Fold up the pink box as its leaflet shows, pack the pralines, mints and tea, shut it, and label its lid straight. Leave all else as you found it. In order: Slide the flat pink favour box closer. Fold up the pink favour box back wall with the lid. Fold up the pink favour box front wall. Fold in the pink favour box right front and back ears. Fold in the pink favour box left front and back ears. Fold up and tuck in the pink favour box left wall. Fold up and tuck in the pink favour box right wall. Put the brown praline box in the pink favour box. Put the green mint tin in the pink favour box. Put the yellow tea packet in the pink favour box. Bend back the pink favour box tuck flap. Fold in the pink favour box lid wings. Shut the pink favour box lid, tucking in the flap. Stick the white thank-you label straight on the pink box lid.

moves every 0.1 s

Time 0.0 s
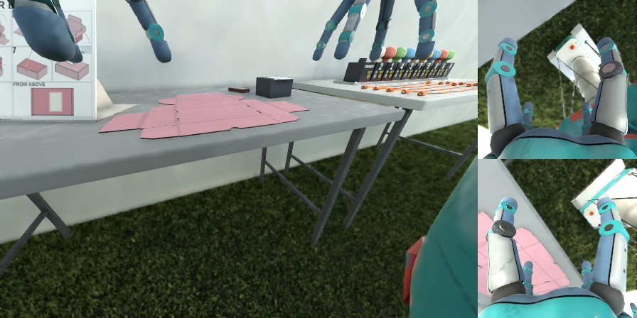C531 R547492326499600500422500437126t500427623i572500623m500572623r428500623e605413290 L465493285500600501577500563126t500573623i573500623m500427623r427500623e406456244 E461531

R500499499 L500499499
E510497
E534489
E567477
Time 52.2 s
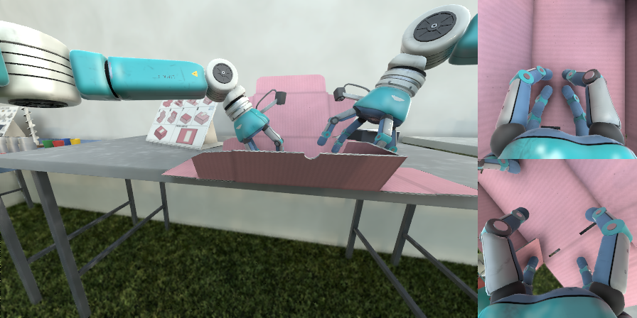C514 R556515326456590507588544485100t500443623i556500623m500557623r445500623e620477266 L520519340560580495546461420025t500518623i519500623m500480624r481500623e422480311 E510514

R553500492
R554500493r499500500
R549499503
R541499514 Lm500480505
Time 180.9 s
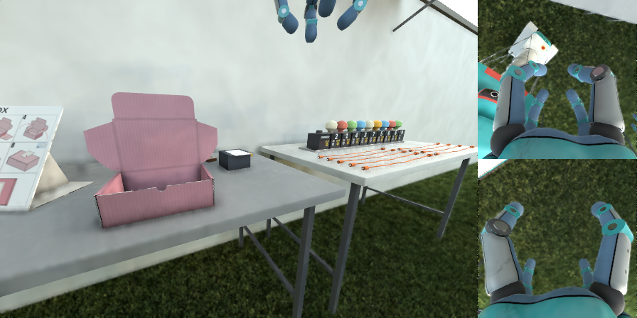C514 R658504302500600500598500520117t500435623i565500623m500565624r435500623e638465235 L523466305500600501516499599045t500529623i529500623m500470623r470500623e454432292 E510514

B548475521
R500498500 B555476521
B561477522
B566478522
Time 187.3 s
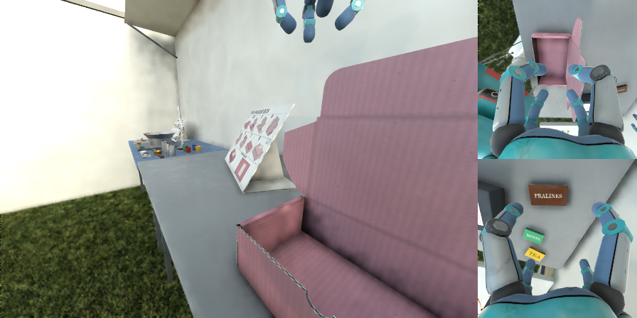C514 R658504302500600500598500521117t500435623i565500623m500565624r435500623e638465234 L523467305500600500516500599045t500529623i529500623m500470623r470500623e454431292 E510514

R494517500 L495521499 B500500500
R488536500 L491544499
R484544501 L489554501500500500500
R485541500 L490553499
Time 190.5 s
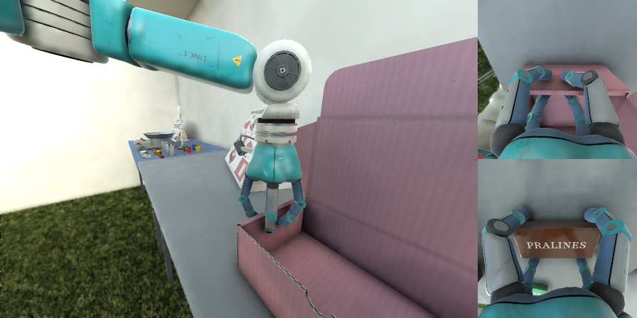C514 R648550301500600500598500518098t500444623i555500623m500555623r448500623e639484230 L512537305500600500517500599020t500516623i519500623m500482623r480500623e441465306 E510514

Rt500503500i495500500m500496500r505500500 Lt500495500i495500500m500506500r505500500
Rt500503500i495500500m500496500r505500500 Lt500495500i495500500m500504500r505500500
Rt500504500i495500500m500496500r505500500 Lt500500499i495500500m500501499r505500500
Rt500504500i495500500m500496500r505500500 Li495500500r500500499
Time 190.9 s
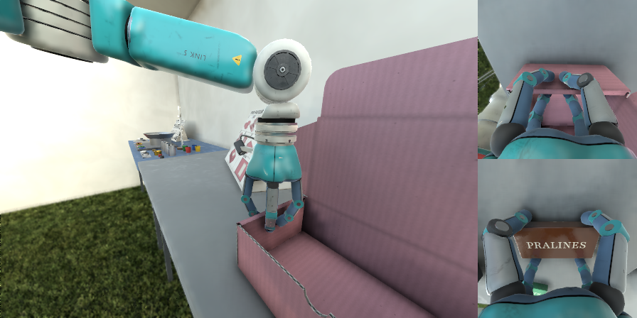C514 R648550301500600500598500518090t500448623i549500623m500551623r453500623e639484230 L512537305500600500517500599015t500513624i514500624m500484624r484500624e441465306 E510514

Rt500504500i495500500m500496500r505500500 Lt500495498i497500498m500507497r504500498
Rt500504500i501500500m500495500r499500500 Lt500490496i492500495m500513494r509500495
Rr499500500 Lt500487495i487500492m500518492r515500493
Rt500499500i499500500m500500499r501500500 L500499499t500488494i486500492m500518491r516500492
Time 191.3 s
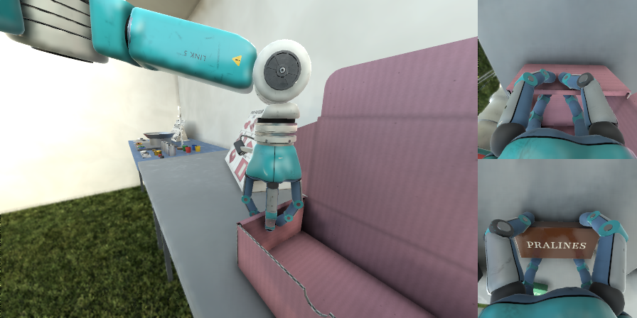C514 R648550301500600500598500518083t500451623i548500623m500547623r454500623e639484230 L512537305500600500517500599012t500511623i512500622m500486623r485500623e441465306 E510514

Rt500503500i492500500m500494500r509500500
Rt500508500i485500499m500489499r515500498 Lr514500493
Rt500512499i482500498m500484498r517500497
hold
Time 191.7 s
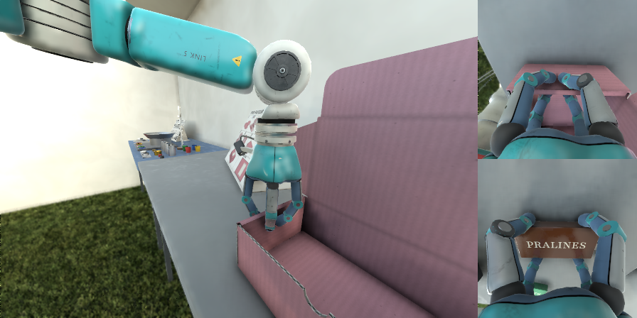C514 R648550301500600500598500518079t500453623i546500623m500545623r457500623e639484230 L512537305500600500517500599011t500511623i512500622m500486623r486500622e441465306 E510514

hold
R499483499 L497499499500496500500
R496468498t500509499 L494499498500491500500
R489462494500500501500 L491499497500487500500
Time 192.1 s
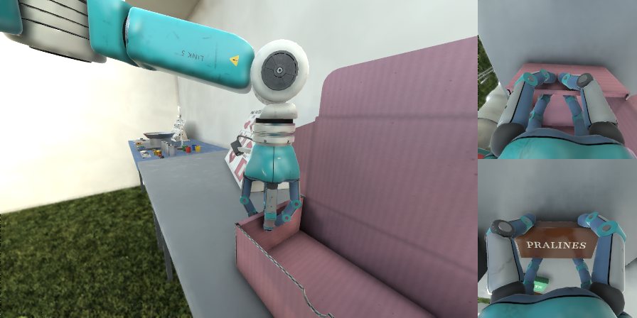C514 R647544301500600500598500518078t500453623i545500623m500544623r458500623e640481229 L511537305500600500511500599011t500511623i512500622m500487623r486500623e440465306 E510514

R481465490 L490499496500485500500
R475469487500500501500 L490499496500484500500
R471471485500499501500 L489499496500484500500
R468474484500499502500 L488498496500483500500
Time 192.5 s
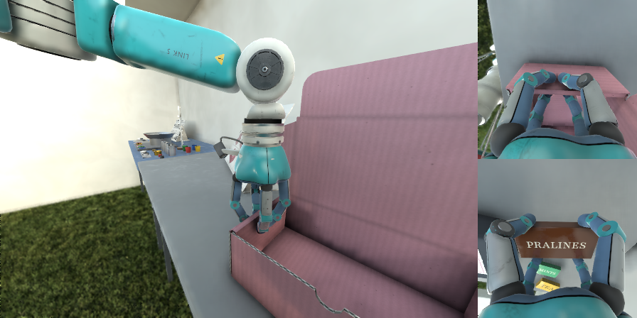C514 R637531296499600500598501518078t500453623i545500623m500544623r458500623e642474224 L506537304500600500488500599011t500511623i512500622m500487623r486500623e436464307 E510514

R467476483 L489498496500483500500
R465479482500499501500 L490499496500485500500
R464481483500498501500 L491499496500486501500
R463484483500498501500 L493499497500489501500
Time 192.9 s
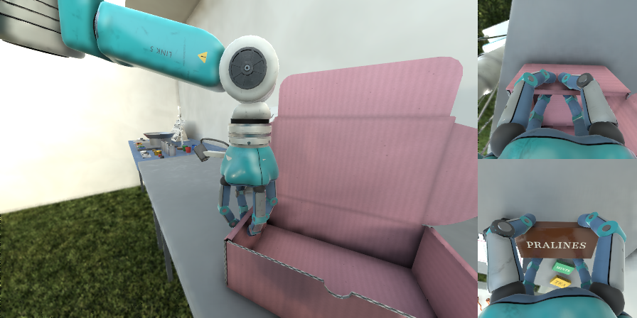C514 R622522289497600500598503520078t500453623i545500623m500544623r458500623e643468219 L502537302500600500465500594011t500511623i512500622m500487623r486500623e432463307 E510514

R465487484499498501500 L495498498500492500500
R478492490499498501500
hold
R499499499
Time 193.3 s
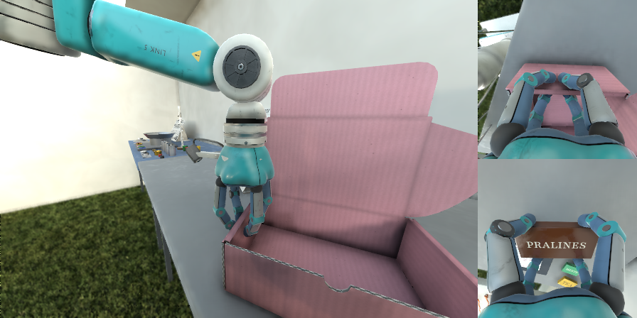C514 R612519285496600499597504523078t500453623i545500623m500544623r458500623e643467218 L501537302500600500459500591011t500511623i512500622m500487623r486500623e431462307 E510514

hold
R496499498 Lt500492496i490500495m499512494r511500495
R481501490501500499500 Lt500497499i497500499m500504499r504500499
R464504481501499499500 Lt500501500i501500500m500499500r499500500
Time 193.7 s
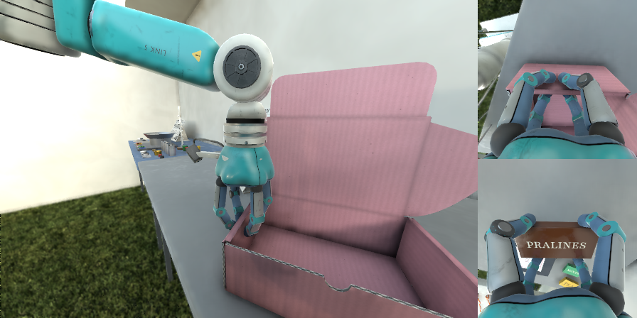C514 R609520283496600500597504523078t500453623i545500623m500544623r458500623e642467218 L501537302500600500459500591012t500511624i512500623m500486624r485500623e431462307 E510514

R454505479501498498500 L499498499501499500500t500502500i502500500m500498500r498500500
R451504482 Lt500503499i503500499m500497499r497500499
R449502488501499499500e493511529 L500497500500500500500t500504499i504500499m500496499r496500499
R448501493501498499500e489511539 L500494500t500514499i514500500m500488499r487500500
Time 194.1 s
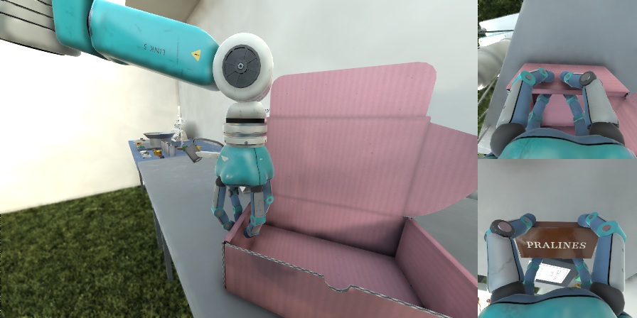C514 R588522276498600501597501525078t500453623i545500623m500544623r458500623e641470226 L501537302500600500458500591018t500515623i516500622m500483623r482500623e431462307 E510514

R448500498501498499500e484516547 L500480500t500519500i521500500m500483500r480500500
R449500502500498499500e476518553 L498465501500501498500t500515500i515500501m500486500r486500501e489481497
R449501507500497500500e470516554 L493460508501506490500r494500500e470480496
R449500512500497500500 L488461516502511481500
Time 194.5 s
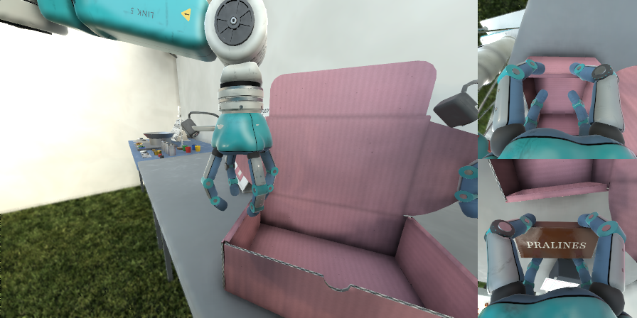C514 R565523277500600501596500529078t500453623i545500623m500544623r458500623e631477247 L500524304506600501462502592051t500532623i532500623m500468623r467500623e425455305 E510514

R451503517500496500500 L484467518502514477500m500499500
R454505522500496500500 L484468520502514476500
R459508524500496500500 L485469520502514475500
R465508523499496500500 L484469520502515475500
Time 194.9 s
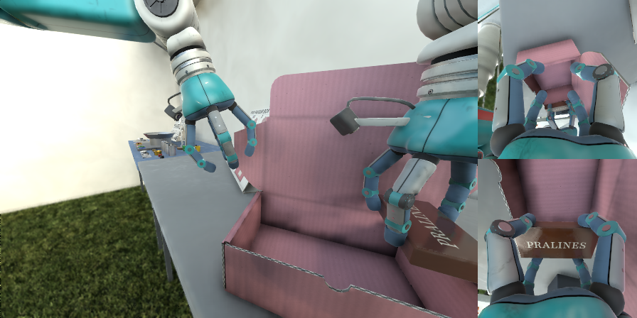C514 R546526286500600500594500534078t500453623i545500623m500544623r458500623e614482266 L494510312541591499484509598052t500533623i533500623m500467623r467500623e401458300 E510514

R479505515500497500500 L484470520502515475500
L486470521503515475500
L486470521503515476500
L485470521502515476500
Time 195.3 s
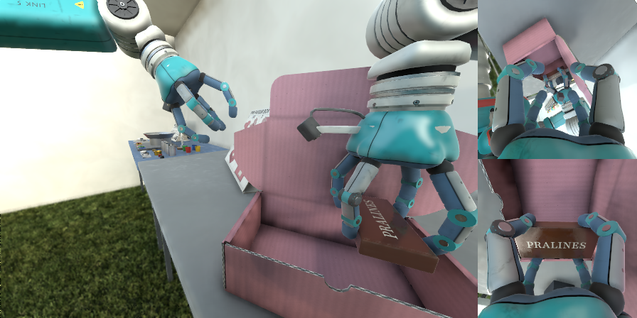C514 R540527290500600500593500536078t500453623i545500623m500544623r458500623e609483270 L488497321569571489509506599052t500533623i533500623m500467623r467500623e386467294 E510514

L485470521502515475500
L487472519503514476500
L492482511502508485500
L498493503
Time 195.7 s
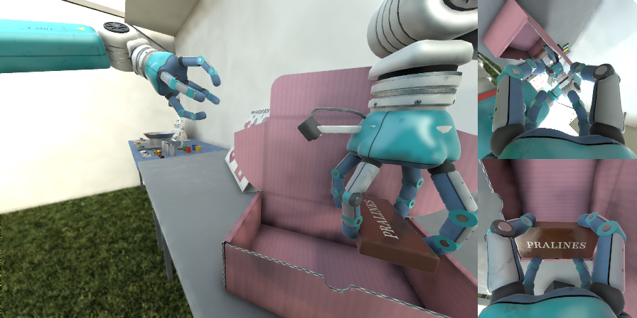C514 R540527290500600500593500536078t500453623i545500623m500544623r458500623e609483269 L483486329585547477527498596052t500533623i533500623m500467623r467500623e384476293 E510514

hold
hold
L500499499
hold
R500505500500499500500
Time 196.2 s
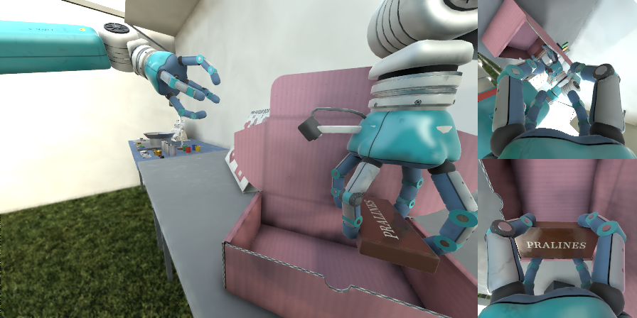C514 R540527290500600500593500536078t500453623i545500623m500544623r458500623e609483269 L483486329585547477527498596052t500533623i533500623m500467623r467500623e385476294 E510514

R500517502
R500527502500499500500
R500531500
R500531499500499500500
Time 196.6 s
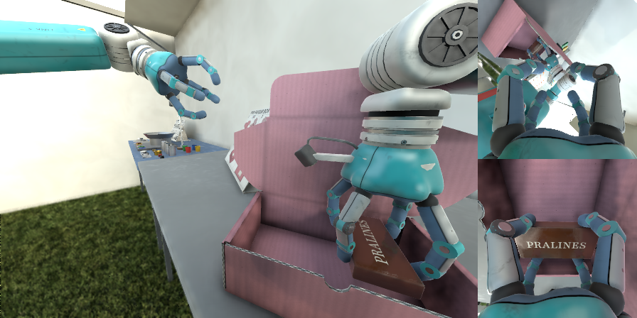C514 R541538290500600500593500538078t500453623i545500623m500544623r458500623e609489268 L483486329585547477527498596052t500533623i533500623m500467623r467500623e384476294 E510514

R500529499
R500524499
R500517499
R499509499
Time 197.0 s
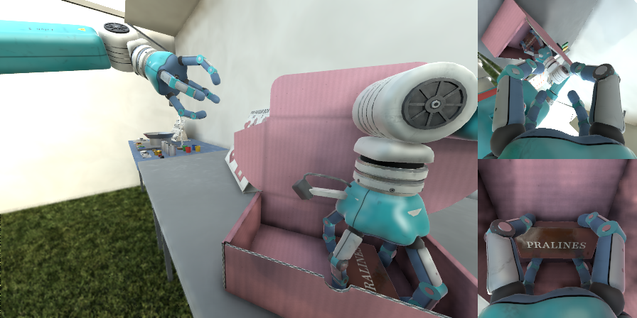C514 R541549290500600500592500538078t500453623i545500623m500544623r458500623e609495267 L483486329585547477527498596052t500533623i533500623m500467623r467500623e384476294 E510514

hold
hold
R500499499
hold
hold
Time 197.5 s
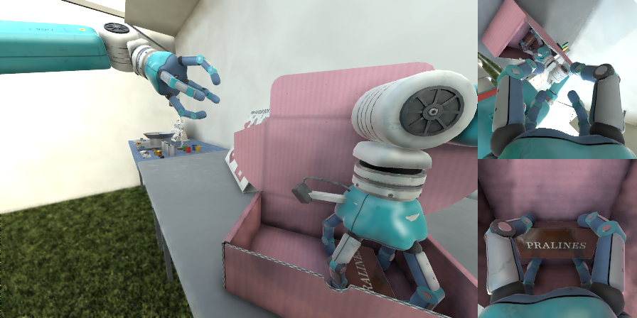C514 R541550290500600500592500538078t500453623i545500623m500544623r458500623e609495267 L483486329585547477527498596052t500533623i533500623m500467623r467500623e385476294 E510514

hold
hold
hold
hold
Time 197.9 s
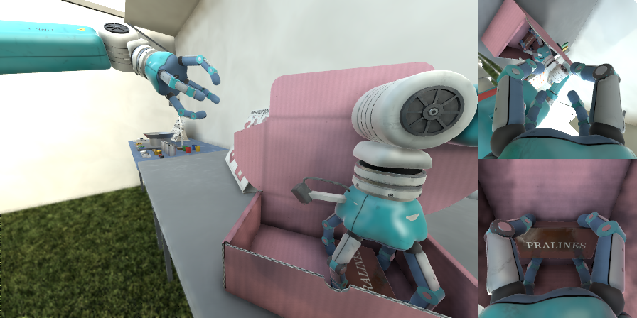C514 R541550290500600500592500538078t500453623i545500623m500544623r458500623e609495267 L483486329585547477527498596052t500533623i533500623m500467623r467500623e385476294 E510514

hold
Ri485499497m501487498r514499498
Rt500504500i493500500m501494500r507500500
Rt500499500i501500500m500501500r499500500
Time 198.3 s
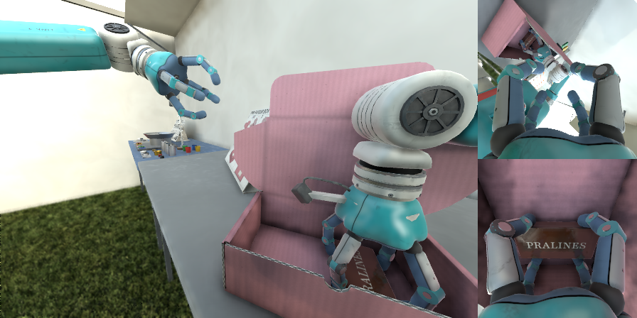C514 R541550290500600500592500538078t500453623i545500623m500544623r457500623e609495267 L483486329585547477527498596052t500533623i533500623m500467623r467500623e385476294 E510514

Rt500498500i502500500m500502500r498500500
Rt500497500i503500500m500503500r497500500
Rt500496500i503500500m500503500r497500500
Rt500495500i505500500m500506500r492500500
